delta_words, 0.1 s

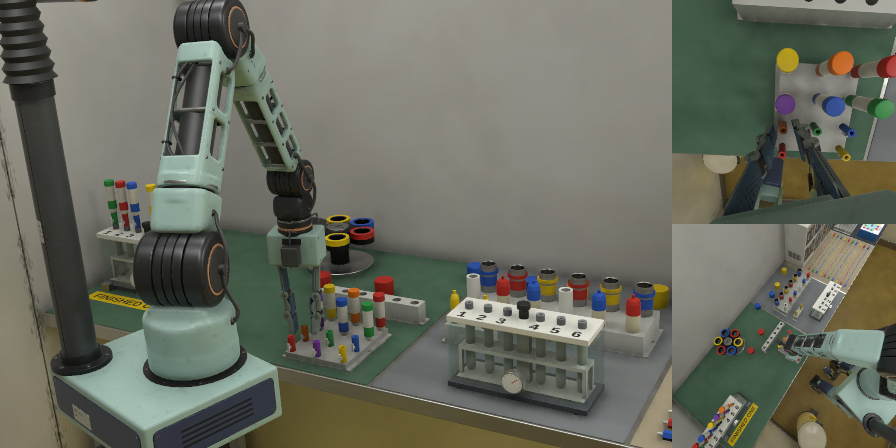R -114 725 1575, 0 100 -1, 97 0 -23, 30. Base. Camera 1640, -2 32 95, 100 7 0

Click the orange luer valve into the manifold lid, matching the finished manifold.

R right 0 close 30 B500500500
